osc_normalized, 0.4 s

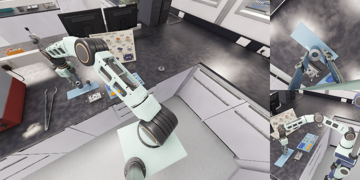R 574 374 952, 0 0 -100, 91 -42 0, 43. Base. Camera -14 110 1529, 51 -20 -83, -37 -93 0

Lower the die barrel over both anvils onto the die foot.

[-0.019, -0.495, 0.190, 0.002, 0.005, -0.001, 0.51, 0.000, 0.000, 0.000]
